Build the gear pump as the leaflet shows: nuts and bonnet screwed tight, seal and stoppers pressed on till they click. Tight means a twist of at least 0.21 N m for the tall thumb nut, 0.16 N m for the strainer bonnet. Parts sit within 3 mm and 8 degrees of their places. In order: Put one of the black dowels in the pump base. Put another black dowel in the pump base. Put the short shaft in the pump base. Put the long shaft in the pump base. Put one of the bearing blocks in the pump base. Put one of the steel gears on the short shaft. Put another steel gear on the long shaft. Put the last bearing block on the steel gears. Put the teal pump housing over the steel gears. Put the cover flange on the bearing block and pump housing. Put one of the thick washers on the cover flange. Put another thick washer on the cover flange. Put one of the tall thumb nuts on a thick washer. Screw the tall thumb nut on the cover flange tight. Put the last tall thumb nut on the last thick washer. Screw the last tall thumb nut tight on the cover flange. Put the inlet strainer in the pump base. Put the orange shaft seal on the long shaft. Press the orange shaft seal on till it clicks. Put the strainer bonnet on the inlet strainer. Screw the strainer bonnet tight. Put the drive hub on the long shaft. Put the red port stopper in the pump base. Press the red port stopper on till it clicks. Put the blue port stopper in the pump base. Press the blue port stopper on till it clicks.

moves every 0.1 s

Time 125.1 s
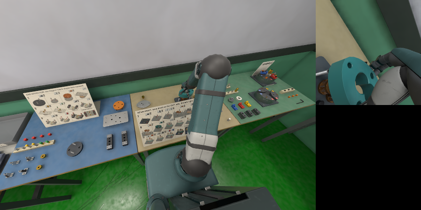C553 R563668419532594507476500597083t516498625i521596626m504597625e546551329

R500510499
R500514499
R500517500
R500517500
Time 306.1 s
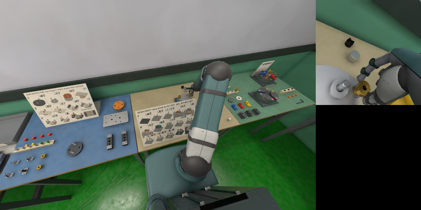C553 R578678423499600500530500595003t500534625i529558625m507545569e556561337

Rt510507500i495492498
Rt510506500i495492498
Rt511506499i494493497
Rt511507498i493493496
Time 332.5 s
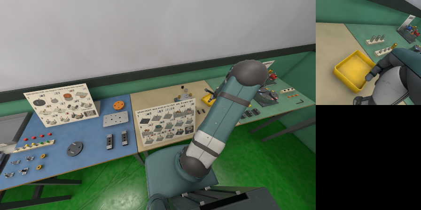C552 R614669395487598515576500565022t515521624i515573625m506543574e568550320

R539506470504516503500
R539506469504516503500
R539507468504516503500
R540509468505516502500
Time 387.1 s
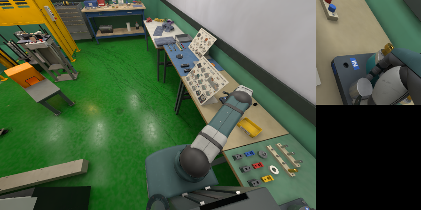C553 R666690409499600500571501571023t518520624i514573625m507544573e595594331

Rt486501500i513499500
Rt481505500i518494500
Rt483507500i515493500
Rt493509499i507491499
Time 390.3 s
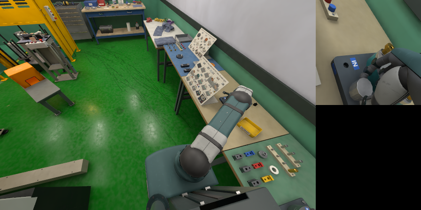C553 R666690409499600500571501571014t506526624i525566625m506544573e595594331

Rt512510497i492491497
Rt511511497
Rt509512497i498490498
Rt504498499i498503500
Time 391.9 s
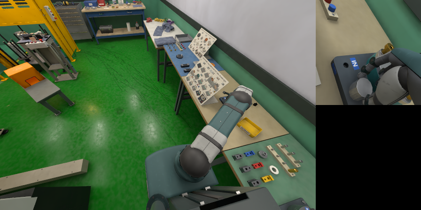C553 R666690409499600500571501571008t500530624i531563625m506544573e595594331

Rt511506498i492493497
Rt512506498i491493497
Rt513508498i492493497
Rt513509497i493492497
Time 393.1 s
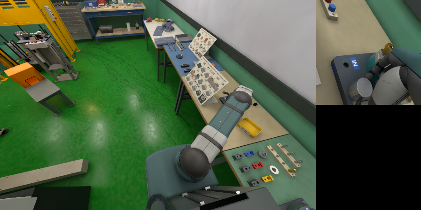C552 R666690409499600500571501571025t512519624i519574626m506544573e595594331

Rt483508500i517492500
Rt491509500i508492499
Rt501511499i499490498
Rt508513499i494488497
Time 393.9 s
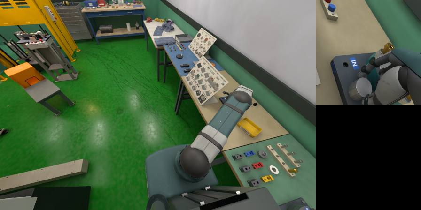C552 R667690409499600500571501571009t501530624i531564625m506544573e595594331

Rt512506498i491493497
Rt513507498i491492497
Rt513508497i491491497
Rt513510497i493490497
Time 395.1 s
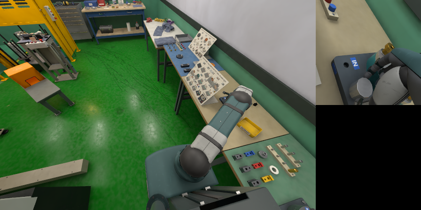C553 R666690409499600500571501571024t509519624i522574625m506544573e595594331

Rt487508500i512492500
Rt497510500i503490499
Rt505512500i495488498
Rt509513499i493487497
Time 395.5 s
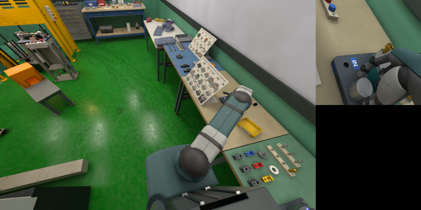C553 R666690409499600500571501571008t498530624i532563625m506544573e595594331

Rt509507500i494492498
Rt509506500
Rt510506499i493493497
Rt512506498i492493497
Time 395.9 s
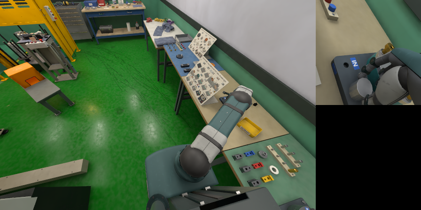C553 R666690409499600500571501571010t501529624i530564625m506544573e595594331

Rt513507498i491493497
Rt514508497i492492497
Rt513509497i492491497
Rt512511497i494490497
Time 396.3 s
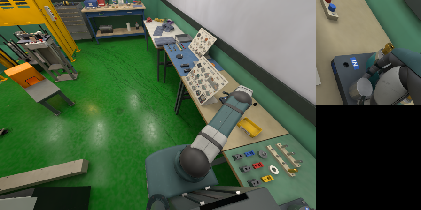C553 R666691409499600500571501571017t511524624i519568625m506544573e595594332

hold
Rt505498500i498502500
Rt503495500i499505501
Rt501495500i499506500
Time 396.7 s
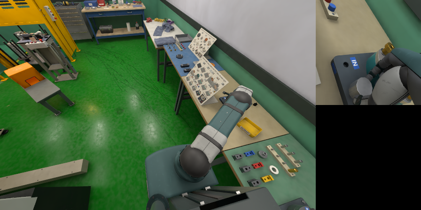C552 R666691409499600500571501571021t517521624i515571625m507544573e595594332

Rt495497500i505503500
Rt486501500i513499500
Rt481505500i518494500
Rt483508500i515493500
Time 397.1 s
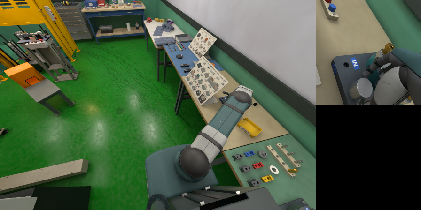C553 R666690409499600500571501571022t505520624i527572625m506544573e595594332

Rt493509500i506491500
Rt503512499i498489498
Rt508513499i493487497
Rt510508500
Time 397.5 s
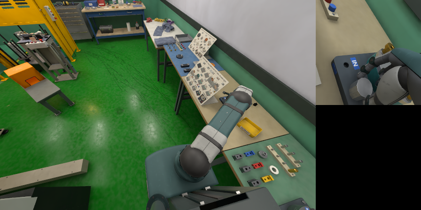C553 R666691409499600500571501571007t499531624i532562625m506544573e595594331

Rt509506500i494492498
Rt510506499i494493498
Rt511506498i493493497
Rt512506498i492493497
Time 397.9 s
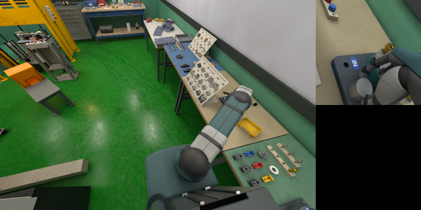C553 R666691409499600500571501571011t502528624i529565625m506544573e595594331

Rt513507498i491493497
Rt513509497i491492497
Rt512510497i493491497
Rt511511497
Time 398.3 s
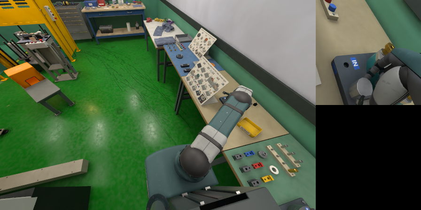C553 R666691409499600500571501571017t512524624i518568625m506544573e595594331

Rt505499500i497502500
Rt503496500i498504501
Rt501495500i498506501
Rt497496500i502504500
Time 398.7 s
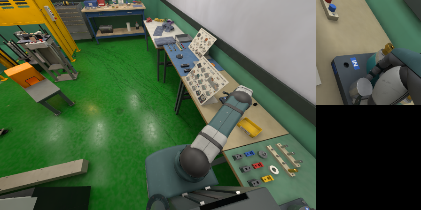C553 R666690409499600500571501571022t518520624i514572626m507544573e595594331

Rt489499500i509501500
Rt482504500i516496500
Rt482508500i517493500
Rt489509500i510492499
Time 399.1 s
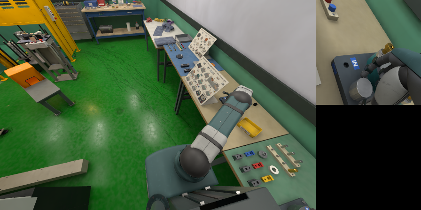C553 R666690409499600500571501571020t501522624i530571626m506544573e595594331

Rt499510500i501490499
Rt507512499i495488498
Rt509512498i494488497
Rt509507500i495492498
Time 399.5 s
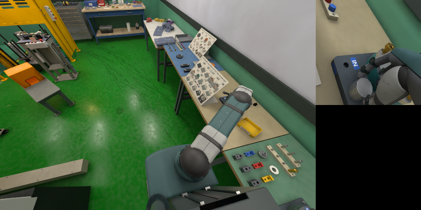C553 R666691409499600500571501571007t499531624i532563625m506544573e595594331

Rt510506499i494493497
Rt511505499i493493497
Rt512506498i492493497
Rt513507498i492493497
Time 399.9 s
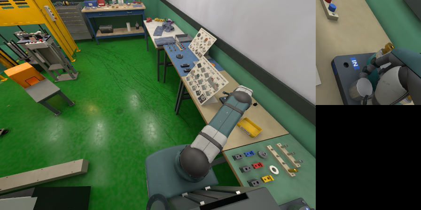C553 R666691409499600500571501571012t504527624i527565625m506544573e595594331

Rt513508497i492492497
Rt512509497i492491497
Rt511510497
Ri497490498
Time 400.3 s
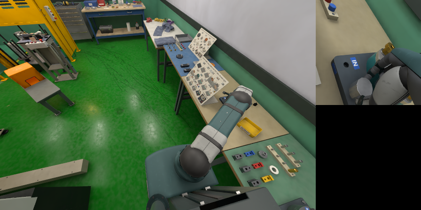C553 R666691409499600500571501571017t514524624i517568625m506544573e595595331

Rt504497500i498503500
Rt503495500i498506500
Rt500495500i499506500
Rt493497500i506503500
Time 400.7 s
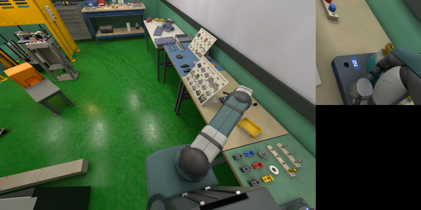C553 R666691409499600500571501571023t518520624i514573625m507544573e595594331

Rt484501500i514498500
Rt481506500i518494500
Rt486508500i514492500
Rt495510500i505491500
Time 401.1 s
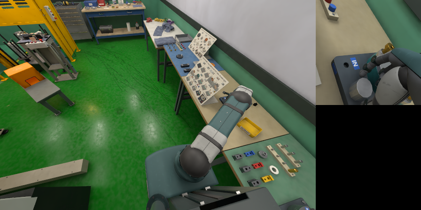C553 R666690409499600500571501571018t498523624i532569625m506544573e595594331

Rt504512500i497489499
Rt508513499i493487497
Rt510508500i494491498
Ri494492497
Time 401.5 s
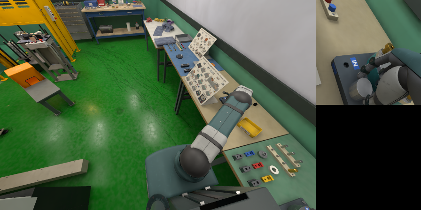C553 R666691409499600500571501571008t499531624i532563625m506544573e595594331

Rt510506499i493492497
Rt511506498i492493497
Rt513506498i492493497
Rt514507498i492492497
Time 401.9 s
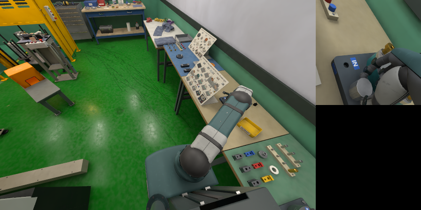C553 R666691409499600500571501571014t505526624i525567625m506544573e595594331

Rt513509497i492491497
Rt512510497i493490497
hold
Rt504499500i497502500
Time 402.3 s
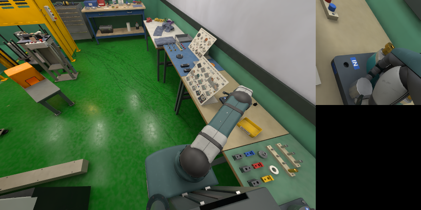C553 R666691409499600500571501571017t516524624i515569625m507544573e595595331

Rt502496500i498505501
Rt501495500i499506500
R500500500t496496500i503504500
Rt488499500i512500500
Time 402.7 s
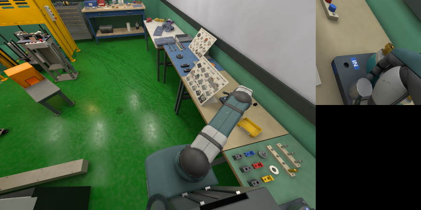C553 R666691409499600500571501571024t516519624i515574625m507544573e595594332

Rt482504500i517495500
Rt483508500i517492500
Rt491509500i508491500
Rt501511500i500490499
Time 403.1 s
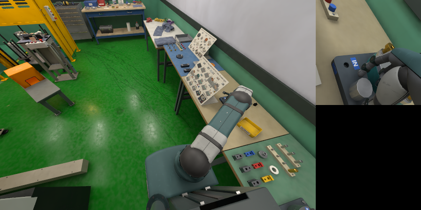C553 R666691409499600500571501571015t497525624i534567626m506544573e595595332

Rt508513499i494488497
Rt510509499i493490497
hold
Rt509506499i494493497
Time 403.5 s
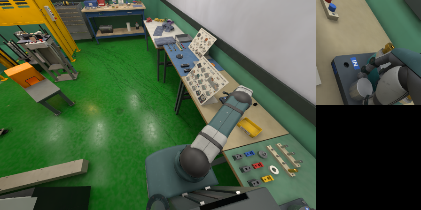C553 R666691409499600500571501571009t500529624i531563625m506544573e595595331

Rt510506499i493493497
Rt512507498i492493497
Rt513507498i492493497
Rt514509497i492492497
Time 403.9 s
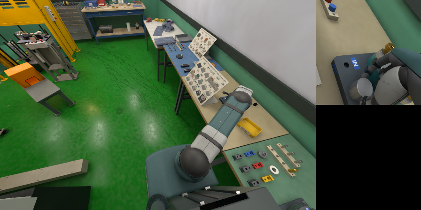C553 R666691409499600500571501571015t506525624i524567625m506544573e595595331

Rt513510497i493491497
Rt511511497i495490498
Rt506499500i496501501
Rt504497500i498503500
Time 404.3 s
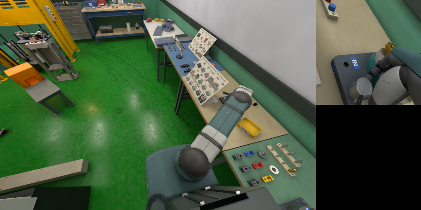C552 R666691409499600500571501571018t516523624i515569625m507544573e595595332

Rt503495500i499505500
R500500500t499496500i501504500
Rt491498500i508502500
Rt483503500i515497500
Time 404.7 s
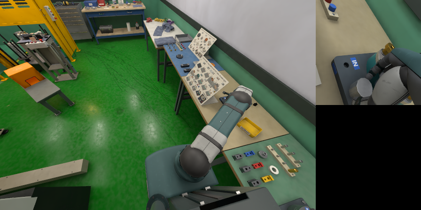C553 R666691409499600500571501571025t515518624i517574626m507544573e595595332

Rt481507500i518493500
Rt487509500i512492500
Rt497510500i503491499
Rt505512500i495488498
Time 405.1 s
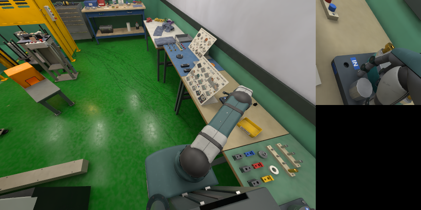C553 R666691409499600500571501571013t497527624i534566625m506544573e595595332

Rt509513499i493488497
Rt509507500i494492498
Rt509506499
Rt510506499i494493497
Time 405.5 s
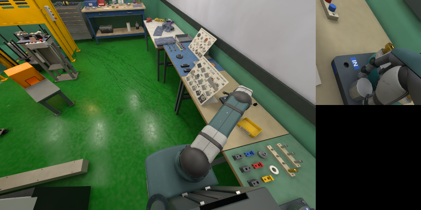C553 R666691409499600500571501571008t501530624i530563625m506544573e595595332

Rt510506498i494493497
Rt511507498i493493497
Rt511507498i493493497
Rt511508498i493492497
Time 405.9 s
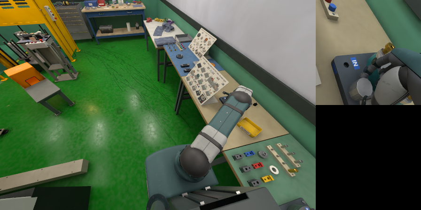C553 R666691409499600500571501571014t506526624i525566625m506544573e595595331

Rt510509498
Rt509510498i496491498
Rt502498500i498503500
Rt500495500i500506500
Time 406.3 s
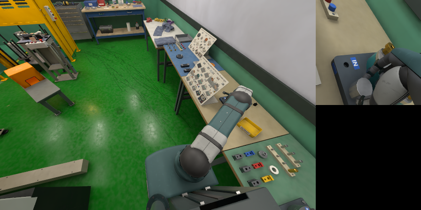C552 R666691409499600500571501571017t511524624i520569625m506544573e595595332

hold
Rt495497500i505503500
Rt490501500i509498500
Rt487505500i512495500
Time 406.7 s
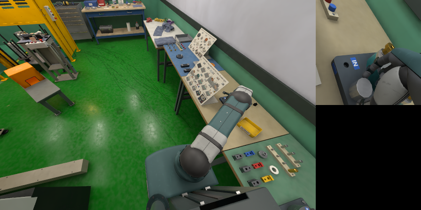C553 R666691409499600500571501571024t506519624i525573625m506544573e595595332

Rt489507500i511493500
Rt496509500i504492500
Rt504511500i497490499
Rt509513499i493488498
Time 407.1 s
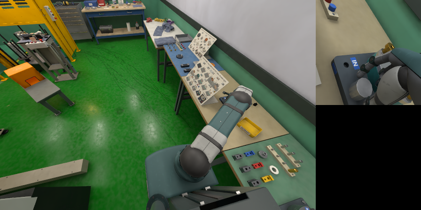C553 R666691409499600500571501571009t498529624i533564625m506544573e595595331

Rt510508500i494491498
hold
Rt508506499
Rt508507499i495492497
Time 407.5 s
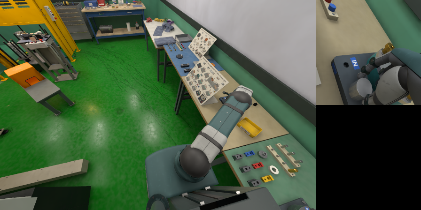C553 R666691409499600500571501571008t500530624i531563625m506544573e595595332

hold
Rt508507499
Rt509507499
Ri496492497
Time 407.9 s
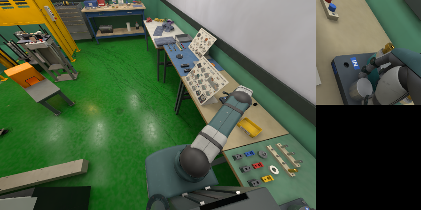C553 R666691409499600500571501571010t501529624i530564625m506544573e595595332

hold
Rt506510499
Rt502505499i498496499
Rt498498500i502503500
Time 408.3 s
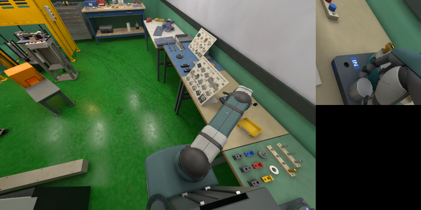C553 R666691409499600500571501571011t501528624i529565625m506544573e595595332

Rt497495500i503505500
Rt500494500i499506500
Rt507493500i493507500
Rt513494500i487506500
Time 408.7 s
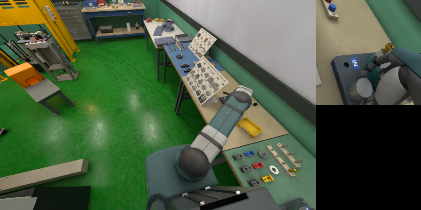C553 R666691409499600500571501571021t504521624i526572625m506544573e595595332

Rt514496500i487504500
Rt499501500i501500500
Rt502500501i497501501m500500501
Rt503499500i497500500
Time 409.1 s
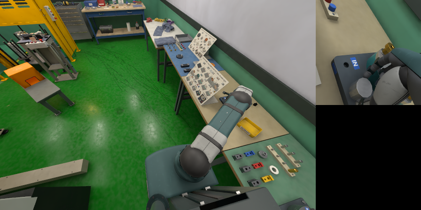C553 R666691409499600500571501571025t511520624i519575626m506544574e595595331

Rt506505500i494500500
Rt503506500i497496500
Rt501505500i499496500
Rt500499500i500495500
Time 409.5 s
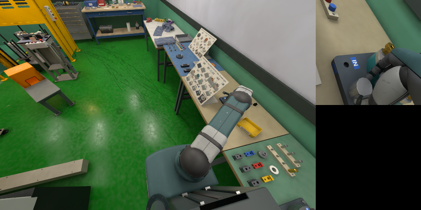C552 R666691409499600500571501571020t515523625i515572625m507544574e595595332

Ri500494500
hold
Rt500501500i500499500
Rt501506499i501495498m500500499
Rt501510498i501491497m500500497
Rt501511498i501490497
Ri501490498m500500497
Rm500500497
Rm500500497
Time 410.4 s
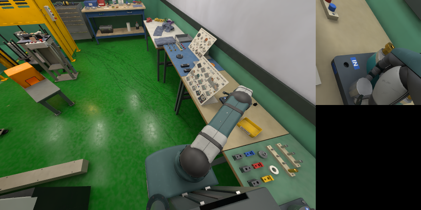C553 R666691409499600500571501571017t515524624i515569625m507544570e595595332

Rm500500497
hold
Rm500500497
hold
Rm500500497
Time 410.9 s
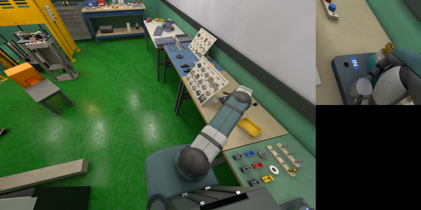C553 R666691409499600500571501571017t515523624i515569625m507544566e595595331

hold
hold
Rm500501499
hold
R500500499
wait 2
Rt501512498i502489498
Rt500502499i500498499m500500502
Rt500495500i500505500
Rt496495500i503504500m500500503
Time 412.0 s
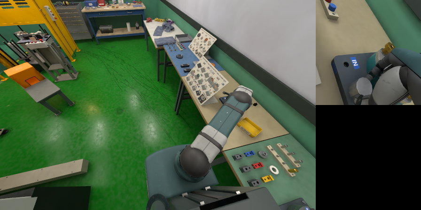C553 R666691409499600500571501571020t515523624i515570625m507545565e595594331

Rt489498500i510501500m500500503
R500499500t483504500i516495500
Rt483509500i516492500m500500502
Rt491510500i509491500
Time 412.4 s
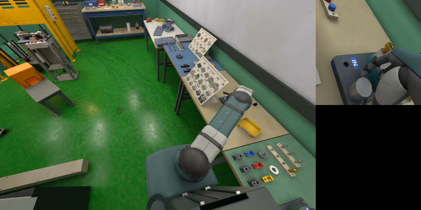C553 R666691409499600500571501571018t499523625i531568625m507545568e595594331

Rt500511500i500490499
Rt508512500i494488498m500500501
Rt509512499i492488497
Rt510506500i493491497
